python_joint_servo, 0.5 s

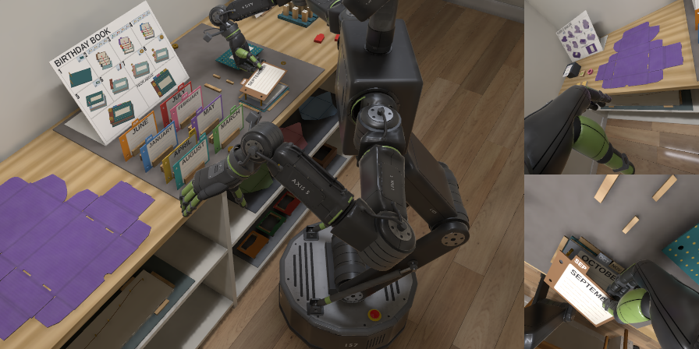R joints 81 66 -103 67 -62 104 -147, 327 -408 879, -82 54 -19, 16 -11 -98, 0, tips 16 43 123, 21 55 126, 5 52 125, -12 50 120, -28 51 109. L joints 91 88 -62 119 85 -84 31, 402 390 1098, 0 0 -100, -100 0 0, 96, tips 15 12 123, 21 -106 124, 4 -106 125, -13 -107 122, -28 -104 102. Torso joints 396. Base. Camera 274 1145 1990, 2 -69 -73, -100 -2 -2
right.servo_j([1.407, 1.146, -1.796, 1.174, -1.086, 1.814, -2.562])
right.gripper.move(0.000)
right.move_thumb(0.016, 0.043, 0.123)
right.move_index(0.021, 0.055, 0.126)
right.move_middle(0.005, 0.052, 0.125)
right.move_ring(-0.012, 0.050, 0.120)
right.move_little(-0.028, 0.051, 0.109)
left.servo_j([1.583, 1.538, -1.073, 2.071, 1.489, -1.459, 0.538])
left.gripper.move(0.096)
left.move_thumb(0.015, 0.012, 0.123)
left.move_index(0.021, -0.106, 0.124)
left.move_middle(0.004, -0.106, 0.125)
left.move_ring(-0.013, -0.107, 0.122)
left.move_little(-0.028, -0.104, 0.102)
torso.move(0.396)
base.move(0.000, 0.000, 0.000)

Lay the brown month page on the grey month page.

right.servo_j([1.383, 1.146, -1.790, 1.153, -1.067, 1.793, -2.585])
right.move_thumb(0.013, 0.071, 0.108)
right.move_index(0.019, 0.033, 0.115)
right.move_middle(0.005, 0.046, 0.122)
right.move_ring(-0.012, 0.047, 0.119)
right.move_little(-0.028, 0.050, 0.109)
